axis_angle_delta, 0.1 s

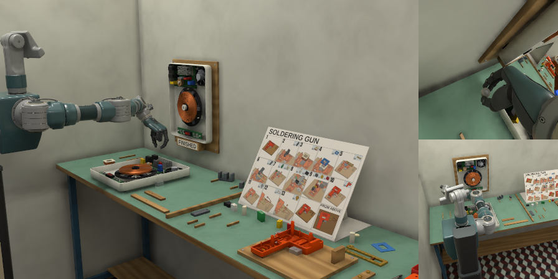R 694 -11 75, 1 1 -100, 51 -86 0, 19, tips 15 28 124, 24 62 126, 6 62 125, -10 42 56, -22 42 51. Base. Camera -514 -1896 605, 61 76 -22, 78 -63 -1

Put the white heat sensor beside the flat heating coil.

position: -3.7 -2.7 2.1; rotation: 0.59 -0.13 0.79 2.5; gripper: 0.4; thumb: 0.2 1.2 -0.3; index: -0.1 -0.6 -0.2; middle: 0.0 -0.5 -0.2; ring: 0.0 0.0 0.0; little: 0.1 -0.1 0.1
base: 0.0 0.0 0.0
